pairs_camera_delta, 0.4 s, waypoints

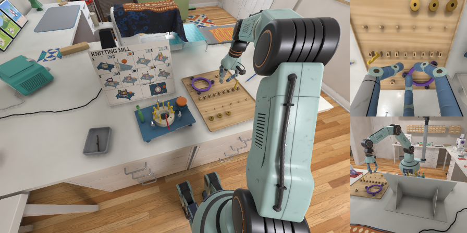R 273 -209 747, -2 54 84, -98 -17 8, 26, tips 0 -21 147, 18 11 146, -18 11 146. Camera 642, 0 -55 -83

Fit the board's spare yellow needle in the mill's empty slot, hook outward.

position x=+104 y=-30 z=+35 rotation rx=-1.1 ry=+0.8 rz=-0.1 grip=+1 thumb thumb_x=+0 thumb_y=+0 thumb_z=+0 index index_x=+0 index_y=+0 index_z=+0 middle middle_x=+0 middle_y=+0 middle_z=+0
